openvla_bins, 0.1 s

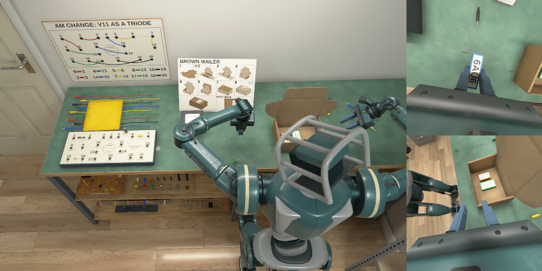R 650 -48 1400, -65 42 63, 3 -82 57, 35. L 187 -35 1509, 4 41 91, 100 1 -5, 22. Base. Camera 1360, -2 -57 -82

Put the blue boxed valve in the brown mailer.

128 128 128 128 128 128 81 128 128 128 128 128 128 37 130 121 130
